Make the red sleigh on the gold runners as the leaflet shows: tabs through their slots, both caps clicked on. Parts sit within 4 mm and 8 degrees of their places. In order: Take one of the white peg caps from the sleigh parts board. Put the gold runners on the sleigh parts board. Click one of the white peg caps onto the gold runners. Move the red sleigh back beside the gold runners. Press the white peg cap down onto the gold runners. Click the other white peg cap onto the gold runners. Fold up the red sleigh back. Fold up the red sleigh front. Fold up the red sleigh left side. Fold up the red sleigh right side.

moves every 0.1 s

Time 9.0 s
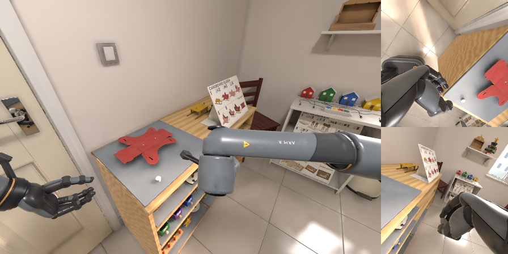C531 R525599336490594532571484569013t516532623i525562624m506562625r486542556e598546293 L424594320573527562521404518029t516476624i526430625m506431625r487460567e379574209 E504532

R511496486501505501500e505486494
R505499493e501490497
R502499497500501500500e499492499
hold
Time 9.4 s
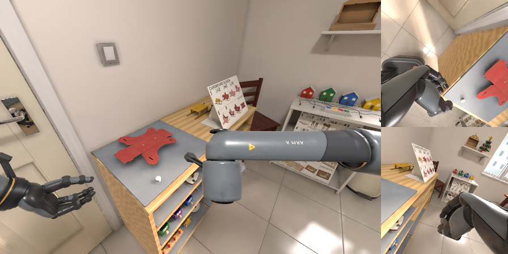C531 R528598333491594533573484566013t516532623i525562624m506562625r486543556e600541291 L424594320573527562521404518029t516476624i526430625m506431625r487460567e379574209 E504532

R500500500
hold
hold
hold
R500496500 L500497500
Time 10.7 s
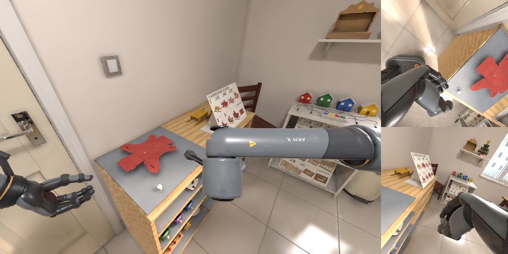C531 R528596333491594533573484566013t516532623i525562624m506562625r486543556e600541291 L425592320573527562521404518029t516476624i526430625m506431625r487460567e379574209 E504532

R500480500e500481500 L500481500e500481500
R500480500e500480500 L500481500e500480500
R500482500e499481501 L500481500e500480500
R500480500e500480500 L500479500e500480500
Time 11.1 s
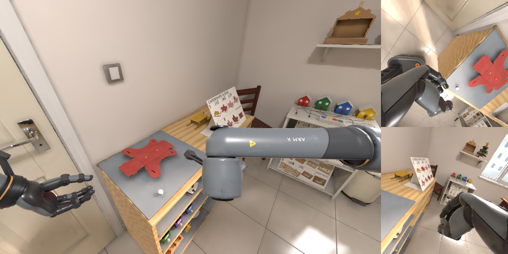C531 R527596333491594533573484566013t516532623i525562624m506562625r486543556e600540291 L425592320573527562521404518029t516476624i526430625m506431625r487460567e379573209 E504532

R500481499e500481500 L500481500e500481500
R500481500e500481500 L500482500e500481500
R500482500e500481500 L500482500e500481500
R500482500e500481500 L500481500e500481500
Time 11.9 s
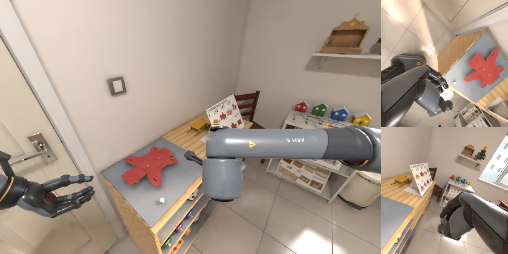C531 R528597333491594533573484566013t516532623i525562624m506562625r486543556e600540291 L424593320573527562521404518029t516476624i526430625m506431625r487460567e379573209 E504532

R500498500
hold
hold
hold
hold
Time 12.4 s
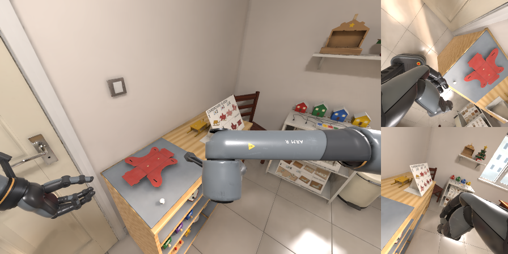C531 R528598333491594533573484566013t517532623i525562624m506561624r486543556e599541291 L424594320573527562521404518029t516476624i526430625m506431625r487460567e379573209 E504532

B501500497
Rt501515496m500492497 B505500490
B509500480
L501501502 B514500469
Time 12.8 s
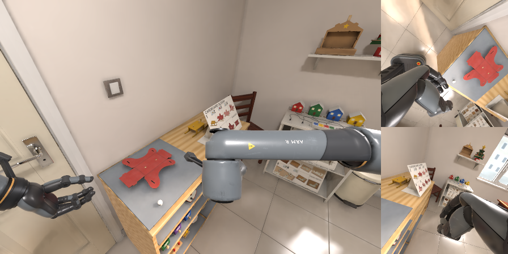C531 R528598334491594533573484566013t517532624i525562624m506561624r486543556e600541291 L424594320573527562521404517029t516476624i526430625m506431625r487460567e379573211 E504532

R502501501 L502501502 B518499459
L502500502 B522499451
B525499444
B529498439
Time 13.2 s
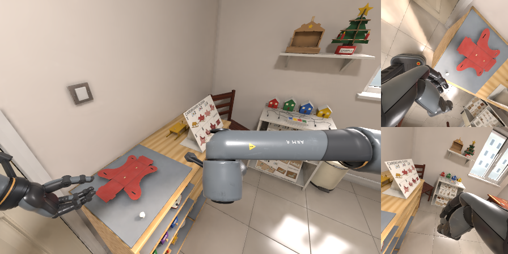C531 R528598333491594533573484566013t517532624i525562624m506561624r486543556e601541290 L425594320573527562521404517029t516476624i526430625m506431625r487460567e379573213 E504532

Rt500516495 L501500501 B532498431
B534498427
R502500501 B536497424
B537497420
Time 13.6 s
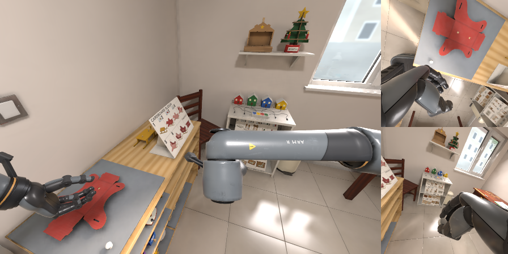C531 R528598333491594533573484566013t516532624i525562624m506562625r486543556e600541290 L425594320573527562521404518029t516476624i526430625m506431625r487460567e379573209 E504532

B537497419
R501500500 B537497421
B537497421
B536497423
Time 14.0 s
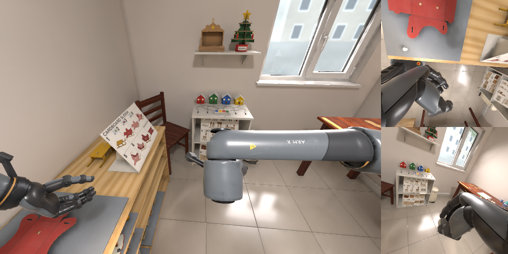C531 R528598333491594533573484566013t516532624i525562624m506562625r486543556e600540290 L425594320573527562521404518029t516476624i526430625m506431625r487460567e379573209 E504532

B534497427
B532498433
B530498439
B526498445
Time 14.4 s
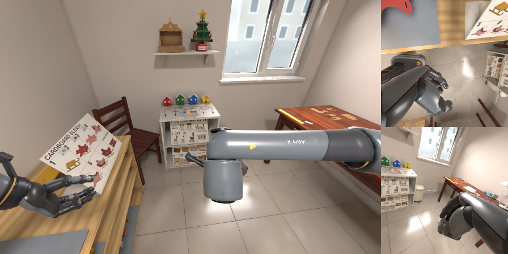C532 R528598333491594533573484566013t516532624i525562624m506562625r486543556e600540290 L425594320573527562521404518029t516476624i526430625m506431625r487460567e378573209 E504532

B522498452
R499499499 L500499498 B518499461
B514499471
B510499479
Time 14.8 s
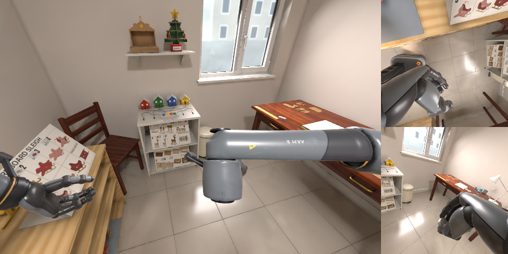C532 R528598333491594533573484566013t516532624i525562624m506562625r486543556e599541290 L425594320573528562521404518029t516476624i526430625m506431625r487460567e378573209 E504532

L498500498 B505499488
R499500499 B504499498
B509499509
Rt503516495 B519500520
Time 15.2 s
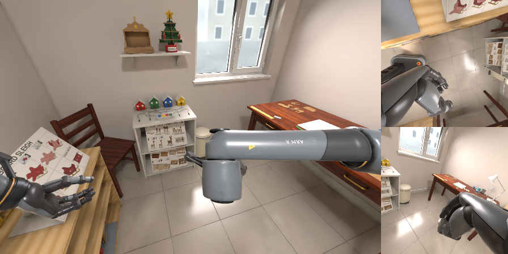C531 R527598334491594533573484566013t516532624i525562624m506562625r486543556e599541292 L424594320573527562521404517029t516476624i526430625m506431625r487460567e379573210 E504532

B530500533
R499502505 L499502504 B540501545
B548502554
B555503563
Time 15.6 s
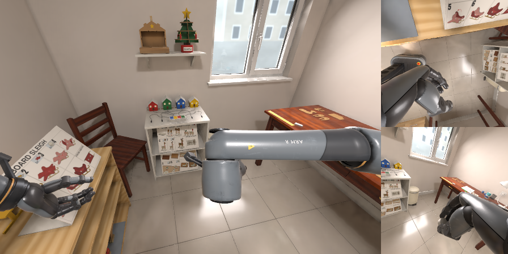C531 R527598333491594533573484566013t517532624i525562624m506561625r486543556e599541291 L424594320573527562521404518029t516476624i526430625m506431625r487460567e378573209 E504532

L498500500 B560504568
R498500501 B564505572
B567505573
B569506572
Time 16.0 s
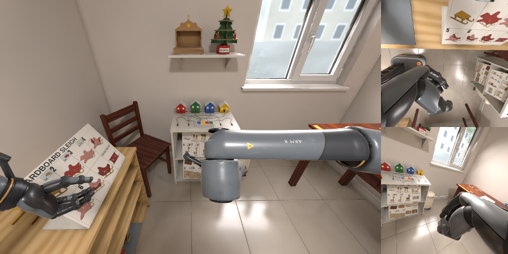C531 R527598333491594533573484566013t517532624i525562624m506561625r486543556e599541291 L424594320573527562521404518029t516476624i526430625m506431625r487460567e379573209 E504532

B568506571
B565505567
B561505560
R500499498 B555504555
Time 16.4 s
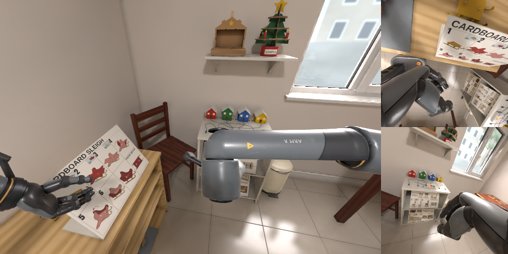C532 R527598333491594533573484566013t517532624i525562624m506561625r486543556e599541291 L424594319573527562521404518029t516476624i526430625m506431625r487460567e379573208 E504532

Rt501515495 B548504548
B540503537
B530502528
R501499497 L501499498 B520502516
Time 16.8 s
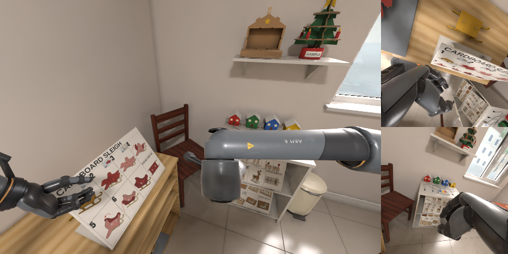C532 R527598333491594533573484566013t517532624i525562624m506561625r486543556e599541290 L424594319573527562521404518029t516476624i526430625m506431625r487460567e379573208 E504532

R502498496 B510501507
L502498498 B503501505
R501499498 B500501512
B501501526
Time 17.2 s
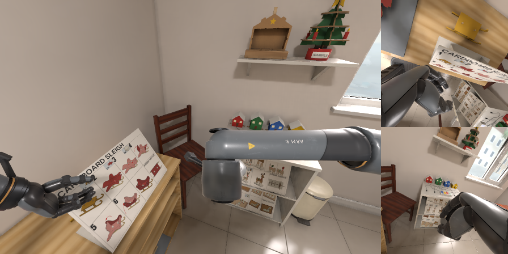C531 R527598333491594533573484566013t517532624i525562624m506561625r486543556e599541291 L424594320573527562521404518029t516476624i526430625m506431625r487460567e378573209 E504532

L498501500 B503502539
R498500501 B505502548
R498500501 L498501500 B505502554
B506502560
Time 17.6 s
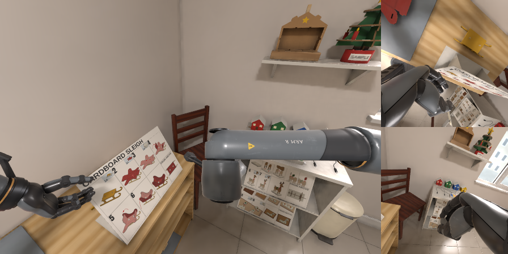C531 R527598333491594533573484566013t517532624i525562624m506561625r486543556e598541293 L424594320573527562521404518029t516476624i526430625m506431625r487460567e379573206 E504532

L500499498 B506502566
B507502571
R499500500 B507502575
B507502578
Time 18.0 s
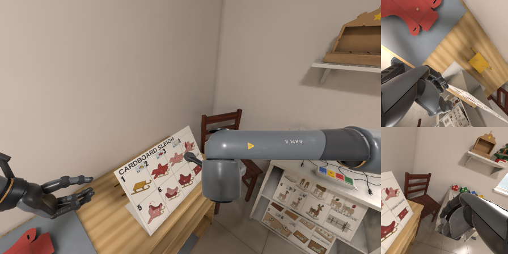C531 R527598333491594533573484566013t517532624i525562624m506561625r486543556e599541291 L424594319573527562521404518029t516476624i526430625m506431625r487460567e379573209 E504532

B507502578
B507502577
B506502574
B506502570
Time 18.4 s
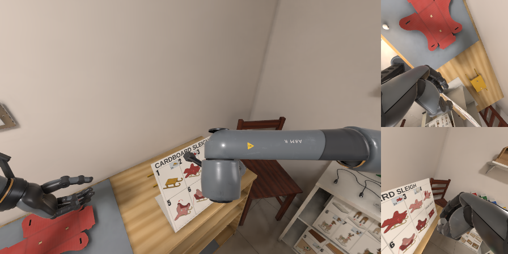C531 R527598333491594533573484566013t517532624i525562624m506561625r486543556e597541294 L424594319573527562521404518029t516476624i526430625m506431625r487460567e379573206 E504532

B505502566
B505502559
B504502551
B503502543
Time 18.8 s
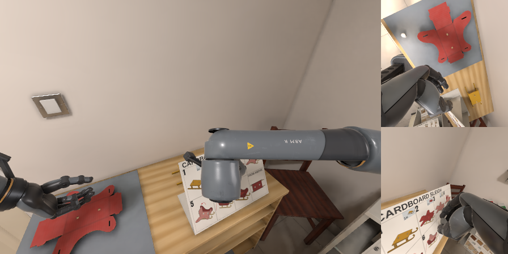C531 R527598333491594533573484566013t517532624i525562624m506561625r486543556e599541291 L424594319573527562521404518029t516476624i526430625m506431625r487460567e379573209 E504532

B502502533
B501502523
R502500500 L501500501 B500502512
L502500501
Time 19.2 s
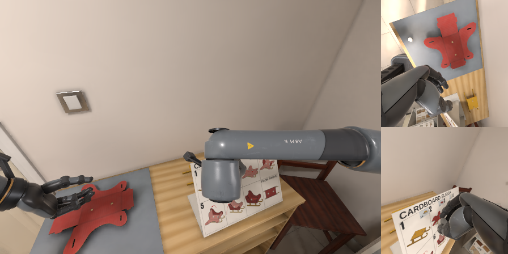C531 R527598333491594533573484566013t517532624i525562624m506561625r486543556e599541291 L424594320573527562521404518029t516476624i526430625m506431625r487460567e379573209 E504532

hold
R501500499
hold
hold
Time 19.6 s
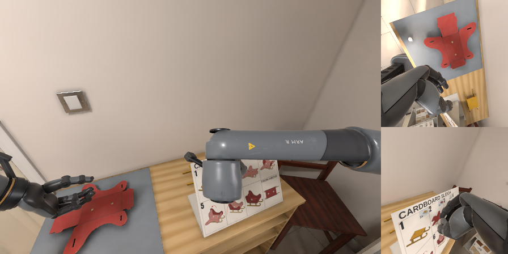C531 R528598333491594533573484566013t517532624i525562624m506561625r486543556e599541291 L424594320573527562521404518029t516476624i526430625m506431625r487460567e379573209 E504532

hold
hold
B500500500
E503510
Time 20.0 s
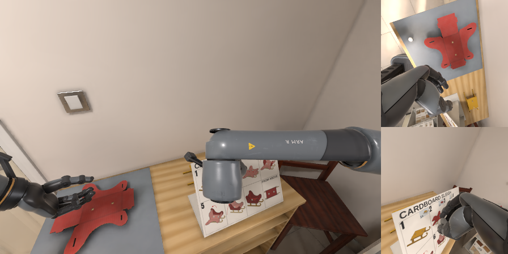C531 R528598333491594533573484566013t517532624i525562624m506561625r486543556e599541291 L424594320573527562521404518029t516476624i526430625m506431625r487460567e379573209 E504532

E511532
E520558
E525571
E521562
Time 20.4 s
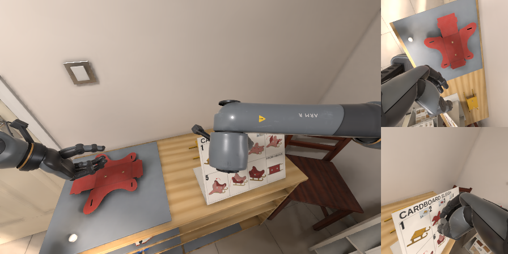C542 R534594333493594533577484561013t517532624i525562624m506561625r486543556e603537286 L431590326577527558522404516029t516476624i526430625m506431625r487460567e378569219 E507542

hold
hold
hold
hold
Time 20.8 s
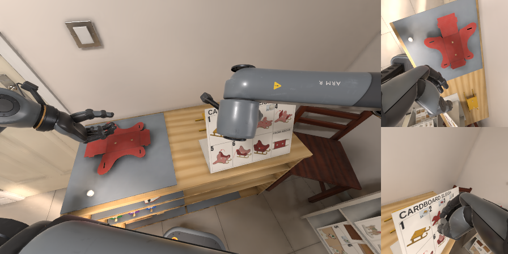C550 R539591333494594534580484558013t517532624i525562624m506561625r486543556e606534283 L435587331580527554523404515029t516476624i526430625m506431625r487460567e378566226 E510550

Rt500515496m500491496
hold
hold
L504504504
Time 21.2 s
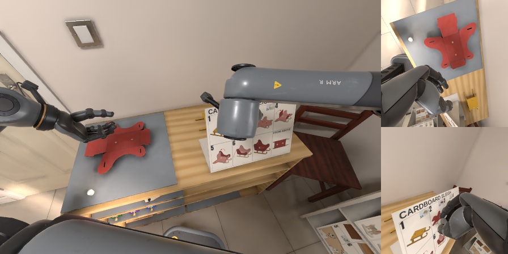C550 R539591333494594534580484558013t516531624i525561624m506561624r486543556e606534283 L435587331580527554523404515029t516476624i526430625m506431625r487460567e378566226 E510550

L510508509
L518516517
L525523524
L531527529
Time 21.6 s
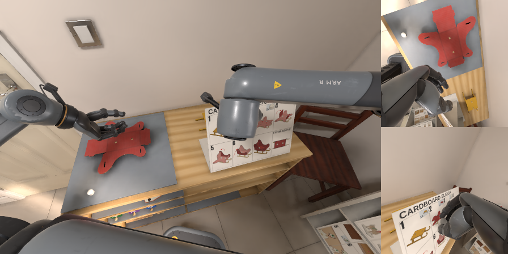C550 R539591333494594534580484558013t515531624i525561624m506561624r486543556e606534283 L442594338580527554523404515029t516476624i526430625m506431625r487460567e375564235 E510550

L534529531
L533529530
Rt502516495 L530528528
L529528528
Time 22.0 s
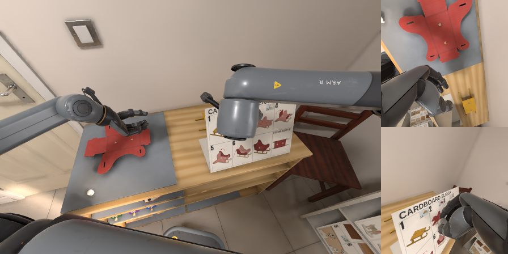C550 R539591333494594534580484558013t516531624i525561624m506561624r486543556e606534283 L456606350580527554522404515029t517476624i526430625m506431625r487460567e375559256 E510550

L530528529
L533529530
L536530530
L538530528
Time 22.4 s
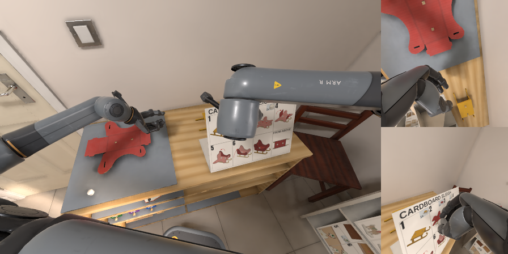C550 R539591333495594534580484558013t516531624i525561624m506561624r486543556e606534283 L470619364580527554522404515029t517476624i526430625m506431625r487460567e383573274 E510550

L539529526
L539527523
L539526521
L540526519
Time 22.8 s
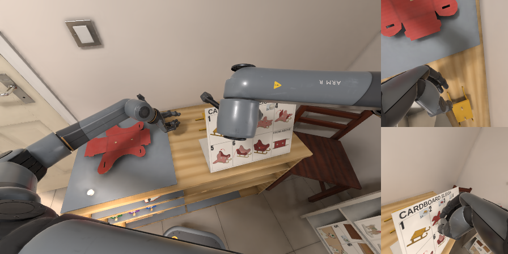C550 R539591333494594534580484558013t516531624i525561624m506561624r486543556e606534283 L484629373580527554522404515029t517476624i526430625m506431625r487460567e396585287 E510550

L541526519
L540524518499500501500
L538523517
L531518513
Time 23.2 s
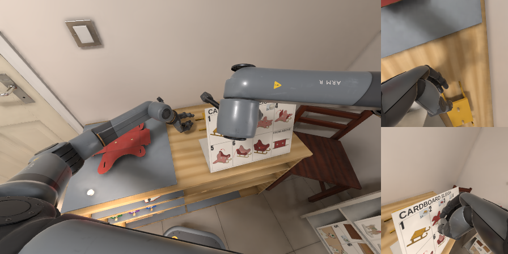C550 R539591333494594534580484558013t516531624i525561624m506561624r486543556e606534283 L500640382579528554523404516029t517476624i526430625m506431625r487460567e412592297 E510550

L521512507
Rt503516495 L511506504
L505503502
hold
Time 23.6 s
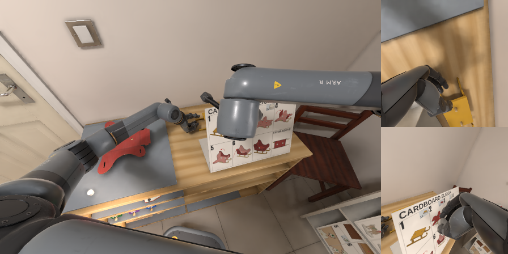C550 R539591333494594534580484558013t516532624i525562624m506561624r486543556e606534283 L508645385579528554523404516029t517476624i526430625m506431625r487460567e419593300 E510550

hold
L501500500
L505501503
L510502506
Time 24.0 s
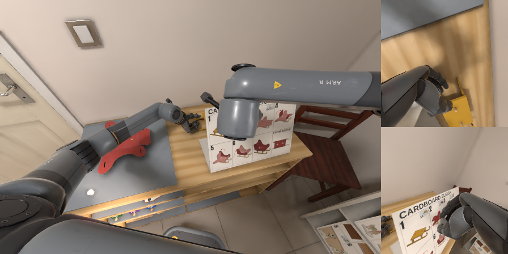C550 R539591333494594534580484558013t517532624i525562624m506561624r486543556e606534283 L509645386579528554523404516029t517476624i526430625m506431625r487460567e420594300 E510550

L516504510
L520505513
L519506512
L516505510
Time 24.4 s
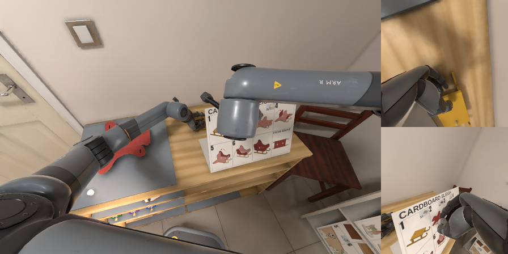C550 R539591333494594534580484558013t517532624i525562624m506561624r486543556e606534283 L517647391579528554523404516029t517476624i526430625m506431625r487460567e429594304 E510550

L512504508
L508503506
L505501503
L503500501
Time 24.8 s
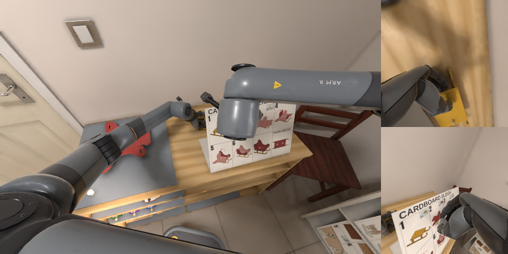C550 R539591333494594534580484558013t517532624i525562624m506561624r486543556e606534283 L521648393579528554523404516029t517476624i526430625m506431625r487460567e434593306 E510550

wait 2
L500500500
hold
Lt500497500i500502500m500504500
Lt500495500i500504500m500506500
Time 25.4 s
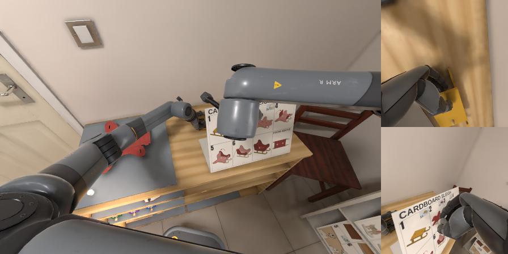C550 R539591333494594534580484558013t517532624i525562624m506561624r486543556e606534283 L521649394579528554523404516026t517475624i526431625m506433625r487460567e435593306 E510550

Lt500495500i500504500
Lt500496500i500505500m500506499
Lt500496500i500505500m500506500
Lt500496500i500505500m500505500
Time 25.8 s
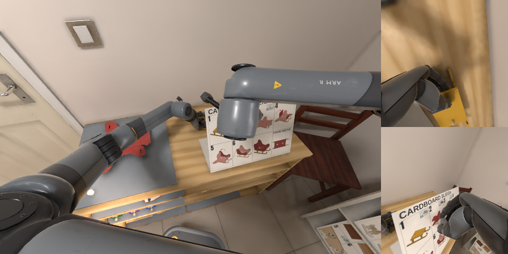C550 R539591333494594534580484558013t517532624i525562624m506561624r486543556e606534283 L521649394579528554523404516015t517470624i525436625m506439625r487460567e435593306 E510550

Lt500496500i500505500m500505500
Lt500501500i500505500m500506500
Lt500501500i500505500m500506500
Li500505500m500505500
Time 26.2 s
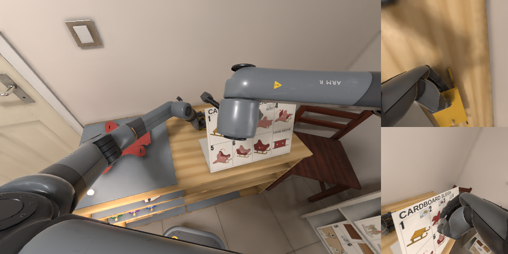C550 R539591333494594534580484558013t517532624i525562624m506561624r486543556e606534283 L521649394579528554523404516009t517469624i524442625m506446625r487460567e435593306 E510550

Li500505500m500500499
Lt500497500i500501500m500502499
Lt502482495i499506497m500509496r500500498
Lt504468487i499514493m500516491r500500497
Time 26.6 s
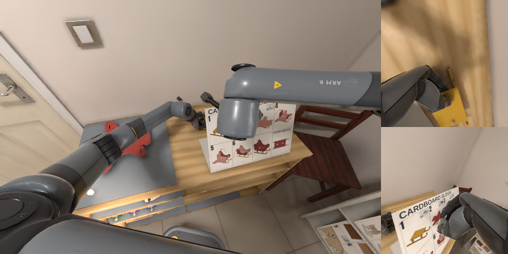C550 R539591333494594534580484558013t517532624i525562624m506561624r486543556e606534283 L521649394579528554523404516004t516467624i524447624m506447625r487460566e435593306 E510550

Lt506460479i498519490m500521487
Lr500500497
L499499500i498519491m500522487r500500497
L496495499501500498500m500522486r500500497
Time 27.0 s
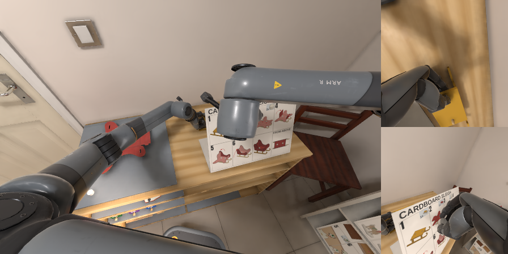C550 R539591333494594534580484558013t517532624i525562624m506561624r486543556e606534283 L521648394579527554523404516002t516465623i524447624m506447625r487460562e435593306 E510550

L493489498503500496500i498520490r500500497
L486482497504500494500e480506489
Rt501516495 L479476496504500494500r500499497
L467476495503500495500
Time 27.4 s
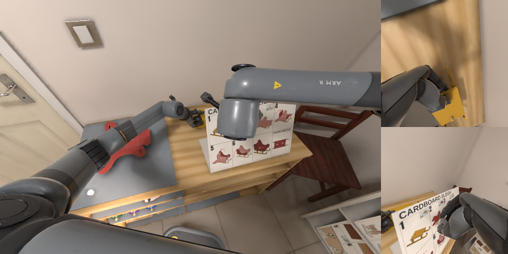C550 R539591333494594534580484558013t517532624i525562624m506561624r486543556e606534283 L515641392581520556516402511001t516466623i524447624m506448625r487459559e426595302 E510550

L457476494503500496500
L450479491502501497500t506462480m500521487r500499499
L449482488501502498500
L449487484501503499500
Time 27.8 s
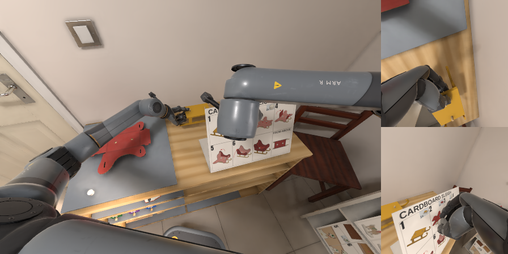C550 R539591333494594534580484558013t516532624i525562624m506561624r486543556e606534283 L492632387582515555512401508001t516466623i524447624m506448624r487458557e409593293 E510550

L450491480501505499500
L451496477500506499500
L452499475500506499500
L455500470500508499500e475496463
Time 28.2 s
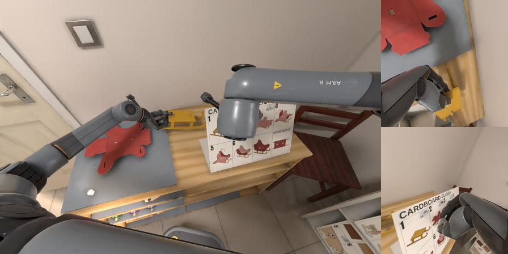C550 R539591333494594534580484558013t516532624i525562624m506561624r486543556e606534283 L472630377587515548513401507001t516466623i524447624m506448625r487458557e394589280 E510550

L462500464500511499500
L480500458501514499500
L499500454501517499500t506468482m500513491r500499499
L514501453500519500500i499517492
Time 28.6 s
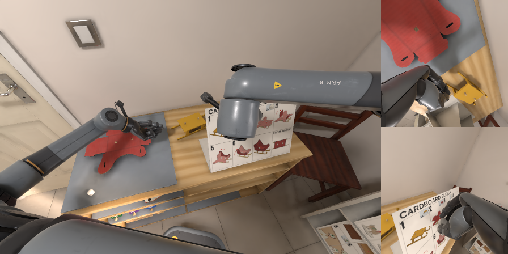C550 R539591333494594534580484558013t516532624i525562624m506561624r486543556e606534283 L465630360594514531513401504000t516458621i524450623m506455621r486458557e387587266 E510550

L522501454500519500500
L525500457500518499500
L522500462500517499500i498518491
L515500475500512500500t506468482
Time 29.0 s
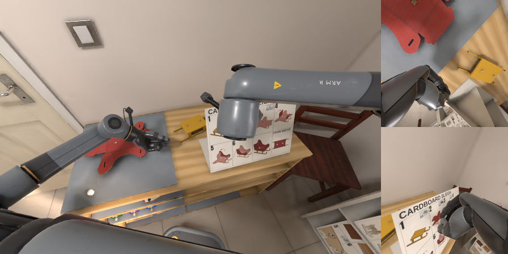C550 R539591333494594534580484558013t516532624i525562624m506561624r486543556e606534283 L476630339599514503514401500000t516457621i524450624m506455622r486457556e385586263 E510550

hold
L501500499t504475486i499514493m500509494r500499498
Lt503482491i499510496m500505497
L500500501500499500500t502486493i499508497m500503498
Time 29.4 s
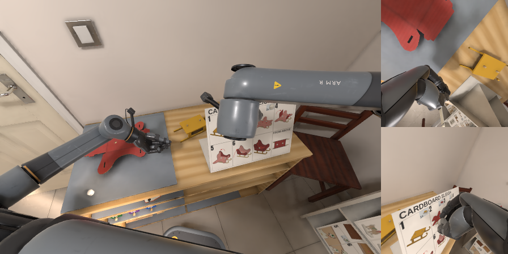C550 R539591333494594534580484558013t516532624i525562624m506561624r486543556e606534283 L476630338599514501514401500000t516457621i524449624m506454622r486456555e385586263 E510550

L500502506500496501500t501495496i500500499m500496500r500501502
L500504512499492502500t500511500i501487501m500483502r500503506
L500505521499488503500t499521502i502480502m500480503r500503510
L499507527499484503500i502484502m500481503r500501506
